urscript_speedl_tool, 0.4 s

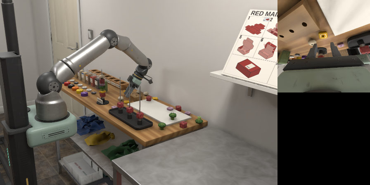R -72 594 1774, -52 85 -10, 19 0 -98, 45. Base. Camera 1532, 0 31 95, 100 0 0

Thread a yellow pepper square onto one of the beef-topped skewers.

speedl(in_tool([0.033, 0.000, 0.053, 0.01, 0.00, 0.02]), a=5)
rq_move(150)
set_base([0.000, 0.000, 0.000])
